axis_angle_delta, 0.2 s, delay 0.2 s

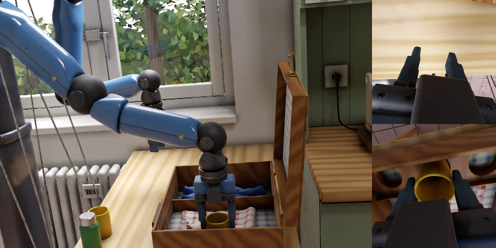R 632 -197 87, 0 0 -100, -98 -21 0, 60. L 317 205 139, 1 0 -100, -3 -100 0, 44. Base. Camera 943 -1198 659, -33 90 -28, 94 32 -10

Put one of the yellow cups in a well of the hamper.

right position: -0.1 0.0 -1.1; gripper: 5.5
left position: 0.0 0.0 0.0
